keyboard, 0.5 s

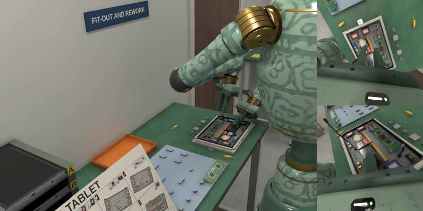R 327 684 1250, -72 49 -49, -56 0 83, 0. L 248 573 1187, -23 96 -15, -38 5 92, 21. Base. Camera 717, -2 41 91, 100 5 0

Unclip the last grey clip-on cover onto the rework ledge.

L> a31 f12 w8 k3 q29 j8
